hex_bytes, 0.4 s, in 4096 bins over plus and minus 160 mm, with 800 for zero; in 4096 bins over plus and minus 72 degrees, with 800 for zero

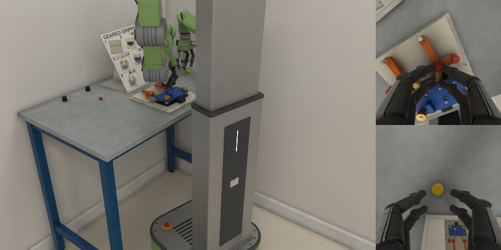R -18 734 2020, 0 100 0, -53 0 -85, 48, tips 18 -32 147, 18 32 147, -18 31 146, -18 -31 147. L -105 721 1728, 0 100 0, 93 0 37, 12, tips 19 14 147, 18 -14 147, -18 -10 146, -18 11 146. Base. Camera 776, 0 48 88, 100 1 0

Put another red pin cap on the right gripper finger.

8008008008008008009F38008008008008008008008008008008008008057F6811800800800E4380083280D8007B68108007F380080080D800800800800
